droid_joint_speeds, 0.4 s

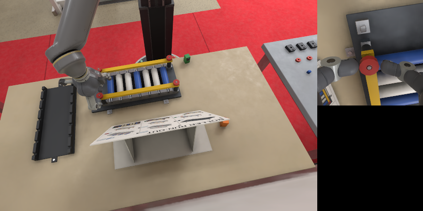R joints 15 56 -24 82 6 61 126, 586 -325 943, -9 1 -100, -99 12 9, 32, tips 0 -29 158, 30 102 174, 0 26 161, -30 95 176. Torso joints 882. Base. Camera 988 -84 1594, -44 2 -90, 11 99 -3

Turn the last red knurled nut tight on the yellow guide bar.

[0.21, -0.15, 0.43, 0.15, -0.54, -0.33, -1.50, 0.78, 0.000, 0.000, 0.000, 0.000, 0.035, -0.024, 0.000, 0.000, 0.000, 0.000, 0.055, -0.034, -0.002, 0.000, 0.000, 0.000]
